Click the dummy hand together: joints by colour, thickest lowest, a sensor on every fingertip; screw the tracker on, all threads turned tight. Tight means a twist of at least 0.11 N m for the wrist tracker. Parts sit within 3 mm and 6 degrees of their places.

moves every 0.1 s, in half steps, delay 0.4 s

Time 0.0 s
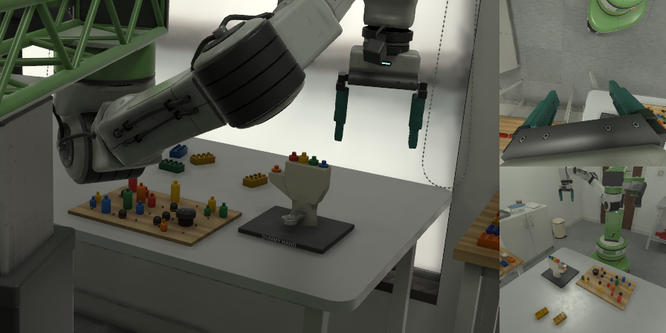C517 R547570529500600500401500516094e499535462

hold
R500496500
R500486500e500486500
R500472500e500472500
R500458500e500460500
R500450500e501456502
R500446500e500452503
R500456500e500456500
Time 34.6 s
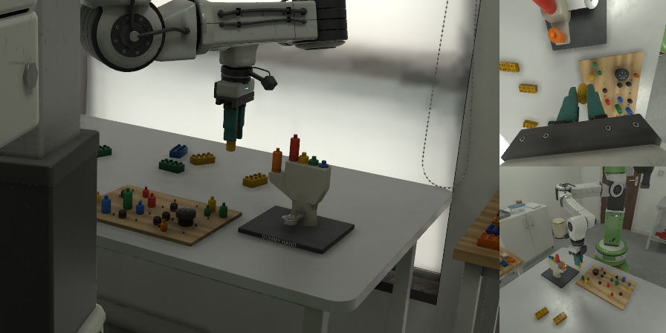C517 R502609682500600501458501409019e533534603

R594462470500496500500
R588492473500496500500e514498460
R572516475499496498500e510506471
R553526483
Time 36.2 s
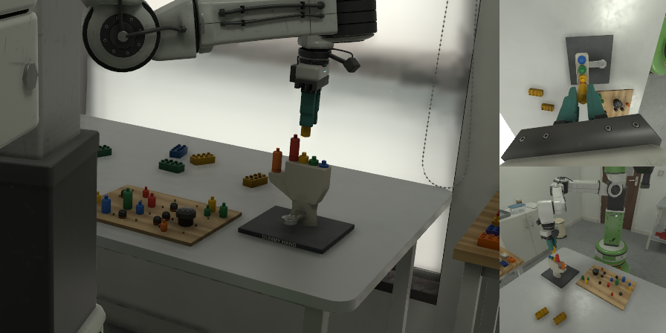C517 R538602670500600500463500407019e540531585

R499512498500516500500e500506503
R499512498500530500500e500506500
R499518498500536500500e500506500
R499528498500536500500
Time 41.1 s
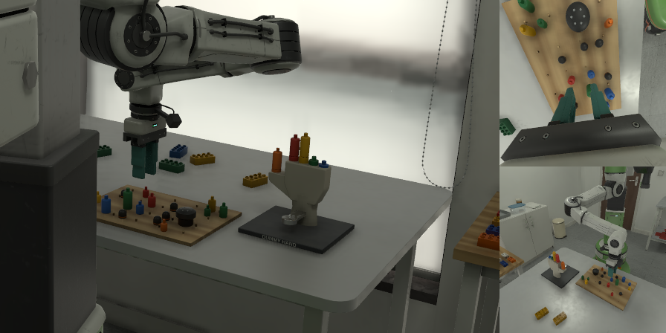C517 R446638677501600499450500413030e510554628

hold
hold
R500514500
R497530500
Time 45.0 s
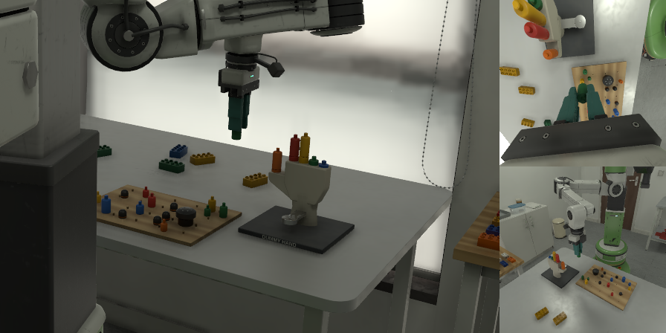C517 R505601671500600500459500409019e537526591

R595506490
R578524491e506514485
R555530495502498499500
R536524497
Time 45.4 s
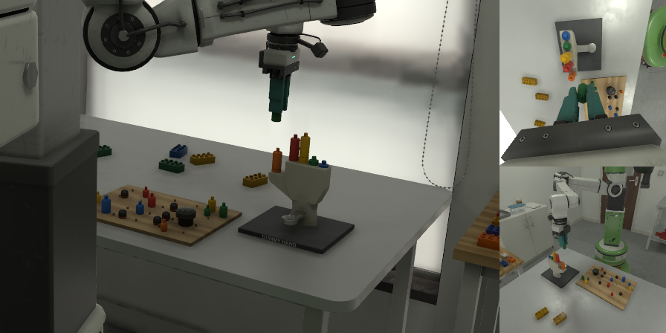C517 R526591669500600500462500408019e539523584

R519514498
hold
hold
hold
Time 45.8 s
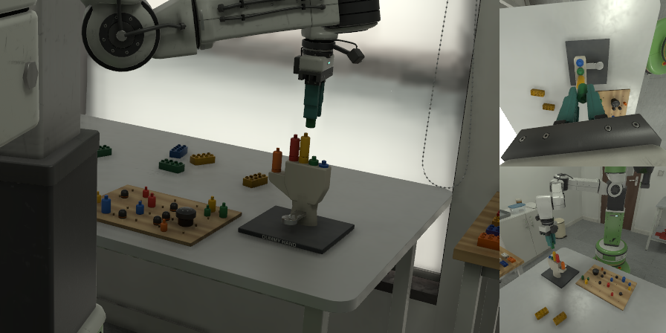C517 R541596668500600500463500407019e541527582

hold
R500516500
R498532501498498501500
R498540501
R500538500500500500500
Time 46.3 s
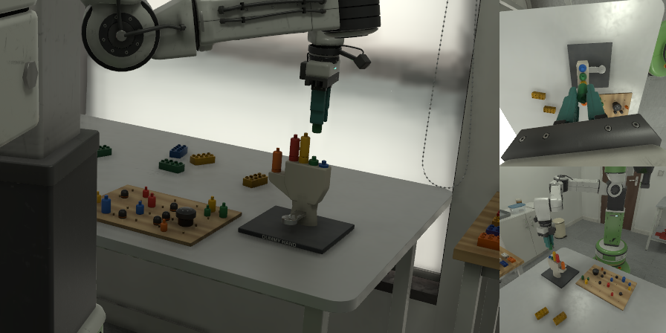C517 R543597667500600500463501407019e541527582

R500538500
R499538498e501520504
R500528500e500512503
R500518500500502500500e500508503
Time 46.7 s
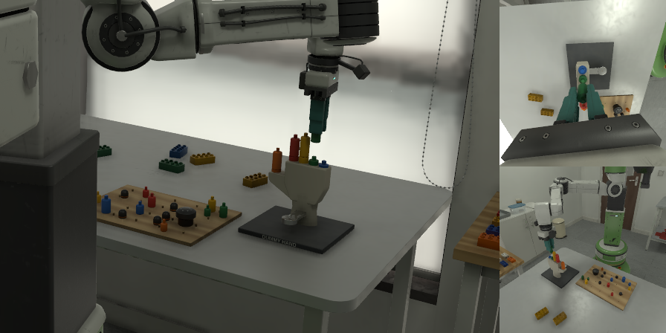C517 R543604668500600500464500407019e541532583

R499514498500516500500e500506500
R499510498500530500500e500504500
R499516498500538500500e500506500
R500522500500536500500
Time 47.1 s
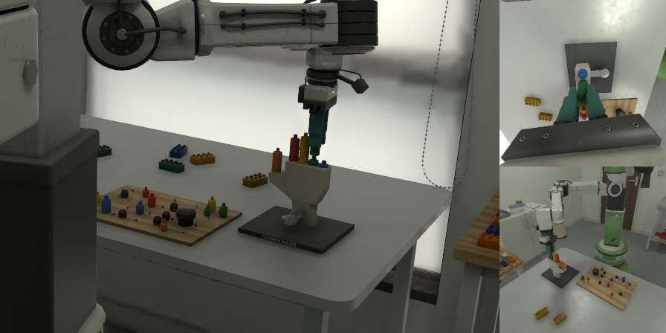C517 R543611668500600500463500407019e541535583

R500532500500524500500
R500536500
R500536500
hold
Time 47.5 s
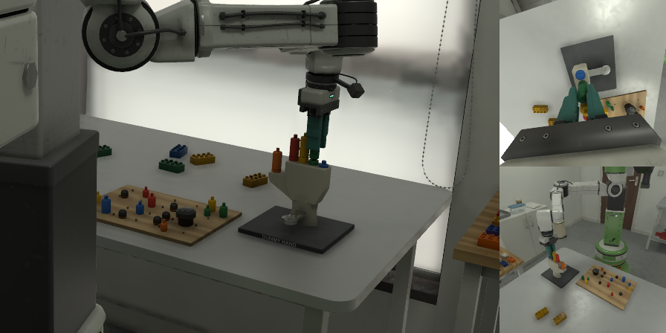C517 R542612667500600500443500418019e541535583

hold
hold
R500512500
R500498500
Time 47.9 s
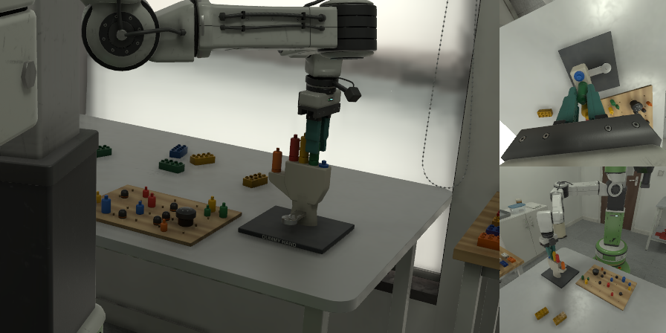C517 R542613667500600500439500420019e541537583

R500496500
hold
hold
R500496500500500500511
hold
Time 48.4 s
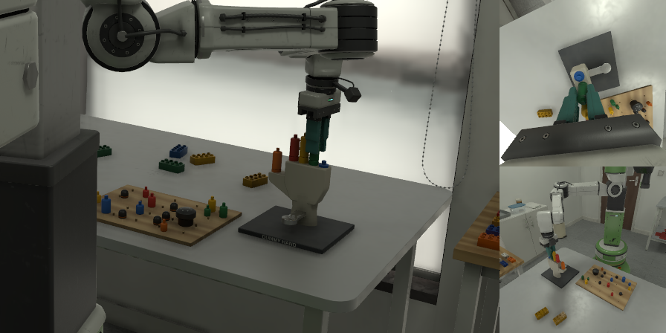C517 R542613667500600500439500421019e541537583

hold
hold
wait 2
R500488500
R500468500
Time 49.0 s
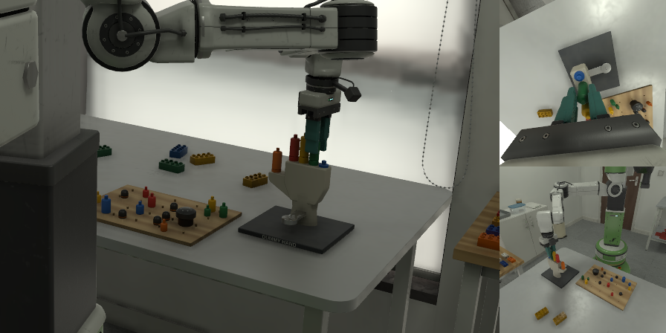C517 R542613667500600500439500421030e541536583

R492442499e499462496
R479424499500498500500e497450497
R452432500e496454498
R420462500500496500500e495470507
R398496500498496501500e494490515
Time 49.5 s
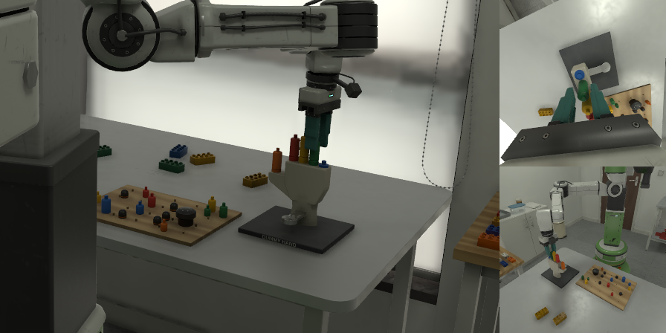C517 R542608668500600500439500421030e541533583

R392518503498496501500e493502523
R392536503e493514529
R396544502500496500500e492522532
R398548500500496500500e489528540
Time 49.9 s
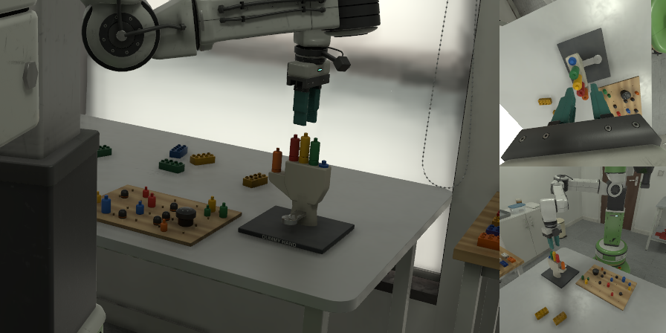C517 R530597668500600500441500419030e540526584

R398550500500496500500e485526545
R397550503
R399550502501496502500
R398550500
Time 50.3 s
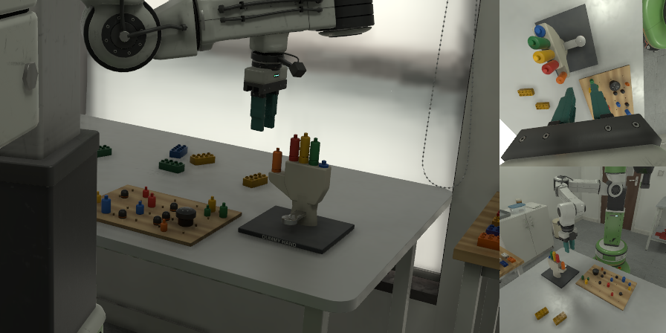C517 R508605668500600500443500418030e538530591

R399548502500496500500
R399550502500496500500e460534565
R399550502500496500500
R398548500500496500500
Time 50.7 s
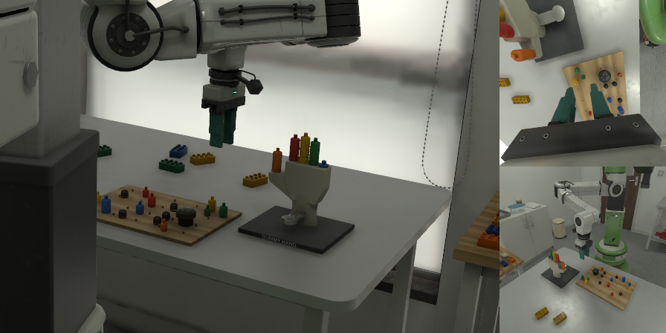C517 R486616668500600500445500416030e534537601

R399550502500496500500
R399550502501496502500e442542559
R399548502
R407544503500498500500
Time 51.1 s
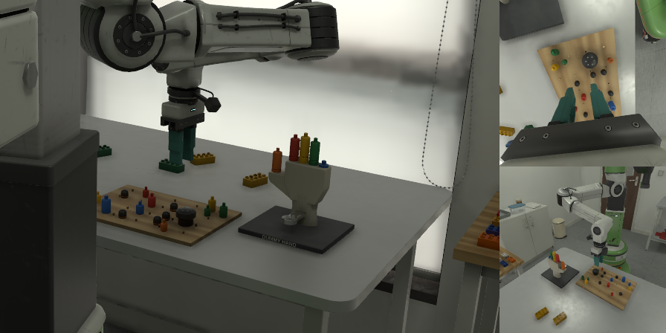C517 R465626669500600500447500415030e525545615

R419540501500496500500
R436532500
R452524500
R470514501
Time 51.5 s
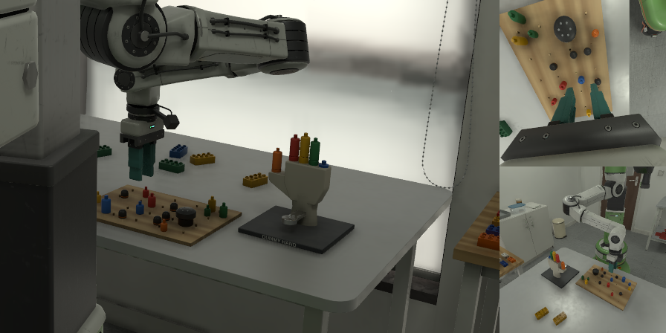C517 R444637669500600500449500414030e512555627

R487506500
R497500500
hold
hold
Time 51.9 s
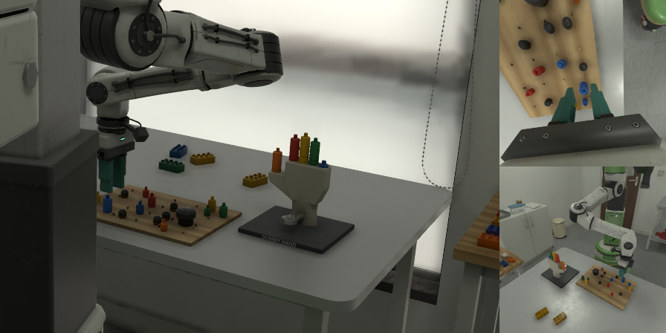C517 R431643669500600500451500413030e504560632

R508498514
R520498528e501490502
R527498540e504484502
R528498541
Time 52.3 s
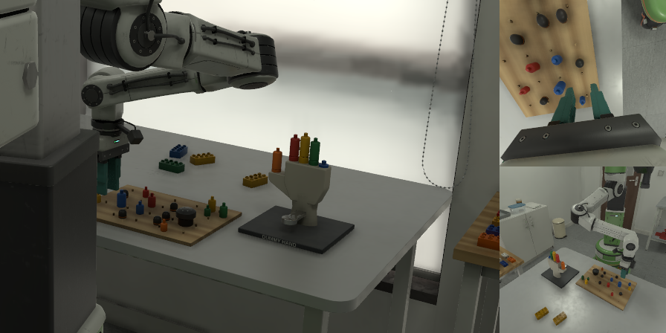C517 R430643669500600500451500413030e504560632

R523498535
R519498526
R510500515
hold
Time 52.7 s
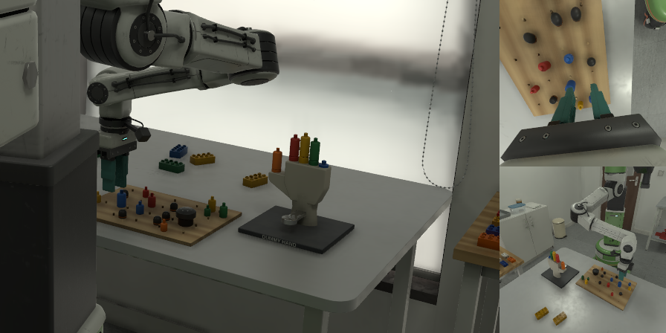C517 R435643677500600500451500413030e504558632

hold
hold
R500514497
R500528497
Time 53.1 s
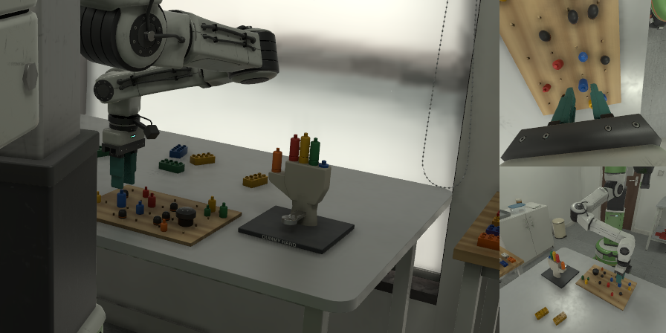C517 R437643680500600500451500413030e504558632

R502536499501498502500
R500534500
R500526500500500500500
R499518498
hold
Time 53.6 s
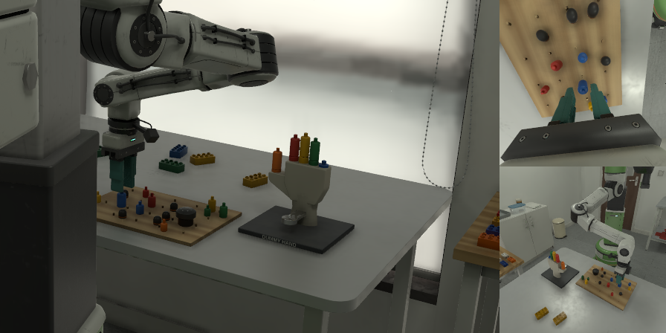C517 R437647680500600500451500413030e503561632

R500502500
R500500500
R500500500500500500470
hold
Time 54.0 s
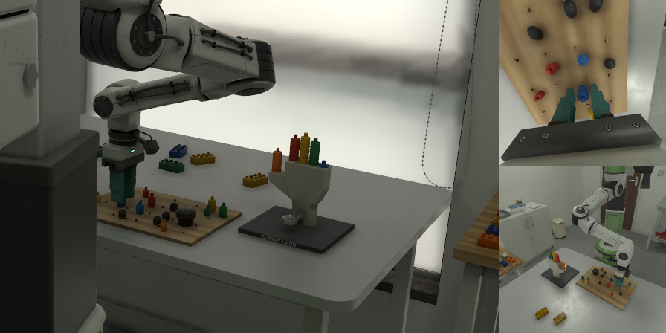C517 R437652680500600500451500413030e502564632

hold
hold
hold
hold
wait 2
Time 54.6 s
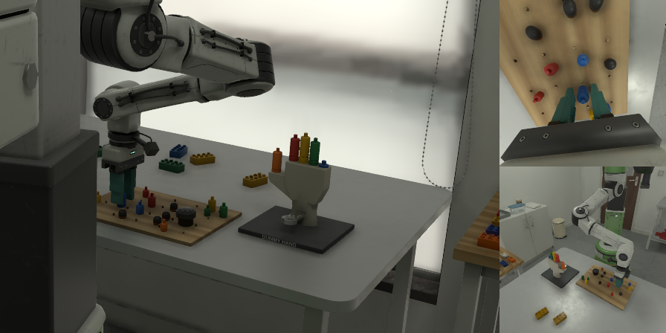C517 R437652680500600500451500413025e502564632

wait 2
R504480499
R512458498e517470496
R536444494e536456487
R561442489500498500500e551456471
R582442488500496500500e563452460
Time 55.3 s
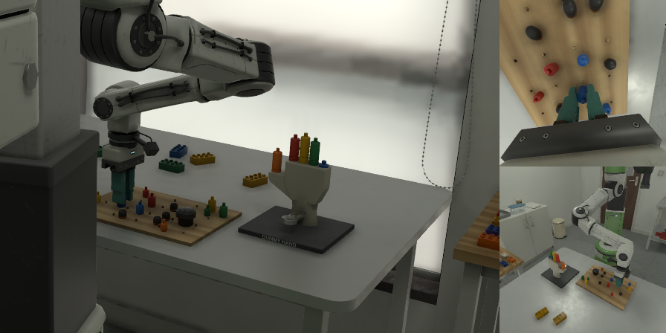C517 R438652680500600500451500413019e503563632

R591442488500496500500
R595444487498496501500
R597444486
R596446485500496500500e553454442
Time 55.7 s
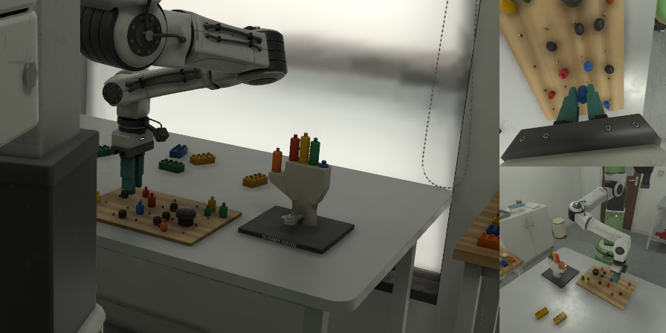C517 R447641679500600500452500412019e513554626

R596446485e546448445
R595444488499496498500
R597444486
R594444486500496500500
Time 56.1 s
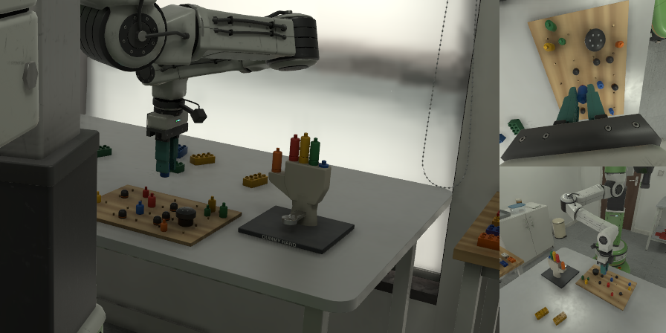C517 R467629676499600500454500411019e525545614

R596446485e531462439
R595446488500496500500e524460444
R595444488e520462448
R594446486499496498500e517470451
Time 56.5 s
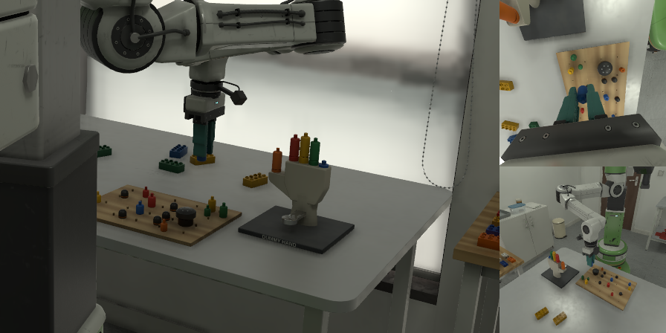C517 R487618673500600500457500410019e534536602

R597444486e514470453
R597448486500496500500e510472458
R598452488e508476462
R601468485500496500500e508490468
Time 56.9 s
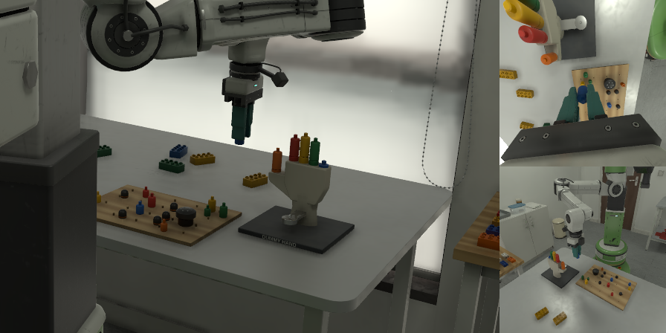C517 R507606670499600500459500409019e538528590

R601488485e507500474
R590510487499498498500
R574524489499498498500
R552530491
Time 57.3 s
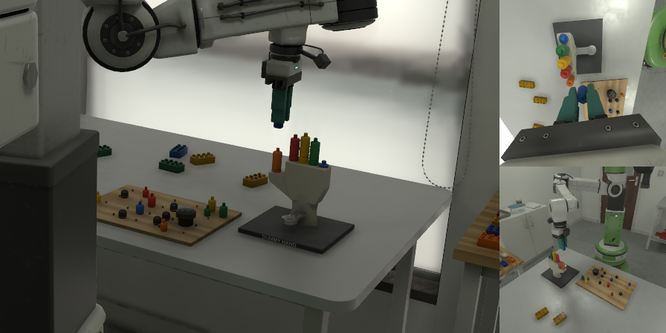C517 R527596667499600500461500408019e540524582

R533524494502498499500
R516514497
hold
hold
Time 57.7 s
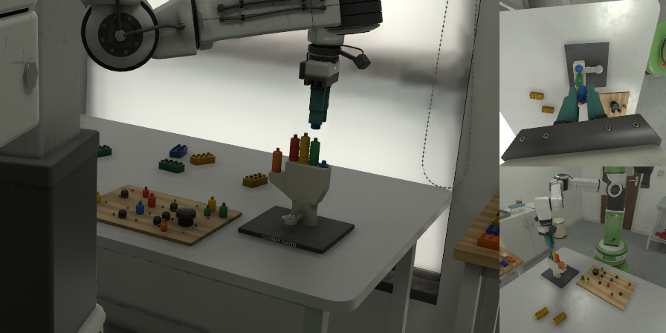C517 R545598665499600500463499407019e541528580

hold
hold
R500514500
R500530500500502500500
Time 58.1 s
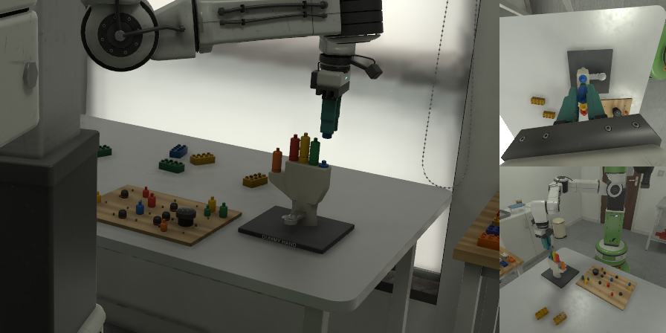C517 R548601664500600500464500407019e542529579

R498538501e500516510
R498536501
R500536500
R499536498
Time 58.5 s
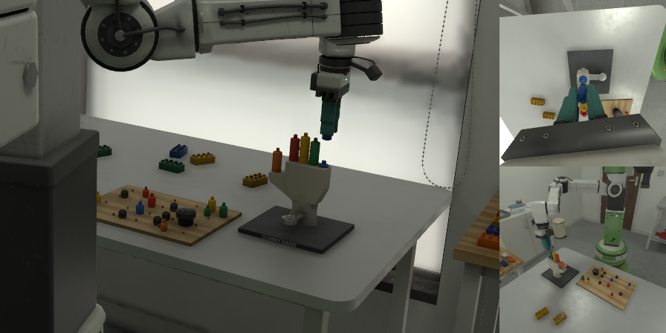C517 R548604664500600500463500407019e542531580

R500526500
R500518500500502500500
R500512500500516500500
R499510498500530500500
